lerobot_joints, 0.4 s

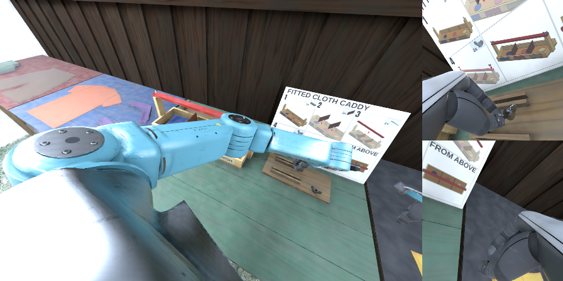R joints 71 29 -69 84 34 -78 64, 623 -178 924, 0 0 -100, 98 -22 0, 5, tips 15 32 124, 16 61 125, 6 43 74. L joints 76 5 -86 56 35 -89 105, 615 110 861, 0 0 -100, -64 -77 0, 0, tips 15 -40 124, 16 -54 126, 6 -45 65. Torso joints 317. Base. Head 49 45. Camera 117 61 1375, 46 54 -71, 76 -65 0
{"right_j1.pos": 71.0, "right_j2.pos": 28.8, "right_j3.pos": -68.5, "right_j4.pos": 83.5, "right_j5.pos": 33.5, "right_j6.pos": -78.0, "right_j7.pos": 64.1, "right_grip.pos": 5, "right_thumb_x.pos": 15.3, "right_thumb_y.pos": 32.1, "right_thumb_z.pos": 124.0, "right_index_x.pos": 15.8, "right_index_y.pos": 61.0, "right_index_z.pos": 125.0, "right_middle_x.pos": 6.1, "right_middle_y.pos": 43.1, "right_middle_z.pos": 74.4, "left_j1.pos": 76.1, "left_j2.pos": 4.9, "left_j3.pos": -85.8, "left_j4.pos": 56.1, "left_j5.pos": 35.4, "left_j6.pos": -89.5, "left_j7.pos": 105.1, "left_grip.pos": 0, "left_thumb_x.pos": 15.2, "left_thumb_y.pos": -40.0, "left_thumb_z.pos": 124.3, "left_index_x.pos": 16.3, "left_index_y.pos": -53.7, "left_index_z.pos": 125.8, "left_middle_x.pos": 6.4, "left_middle_y.pos": -44.7, "left_middle_z.pos": 64.6, "t1.pos": 316.8, "forward.pos": 0.0, "left.pos": 0.0, "turn_left.pos": 0.0, "pan.pos": 49.5, "tilt.pos": 45.2}

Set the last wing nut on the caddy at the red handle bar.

{"right_j1.pos": 69.3, "right_j2.pos": 19.9, "right_j3.pos": -70.4, "right_j4.pos": 79.7, "right_j5.pos": 28.5, "right_j6.pos": -79.8, "right_j7.pos": 68.9, "right_grip.pos": 5, "right_thumb_x.pos": 15.2, "right_thumb_y.pos": 32.3, "right_thumb_z.pos": 124.0, "right_index_x.pos": 15.7, "right_index_y.pos": 61.3, "right_index_z.pos": 124.9, "right_middle_x.pos": 6.0, "right_middle_y.pos": 43.0, "right_middle_z.pos": 74.4, "left_j1.pos": 80.5, "left_j2.pos": 24.0, "left_j3.pos": -83.9, "left_j4.pos": 81.5, "left_j5.pos": 38.6, "left_j6.pos": -85.1, "left_j7.pos": 88.1, "left_grip.pos": 0, "left_thumb_x.pos": 16.2, "left_thumb_y.pos": -46.9, "left_thumb_z.pos": 122.3, "left_index_x.pos": 17.4, "left_index_y.pos": -46.5, "left_index_z.pos": 123.4, "left_middle_x.pos": 6.4, "left_middle_y.pos": -44.8, "left_middle_z.pos": 64.2, "t1.pos": 316.7, "forward.pos": 0.0, "left.pos": 0.0, "turn_left.pos": 0.0, "pan.pos": 49.4, "tilt.pos": 45.2}
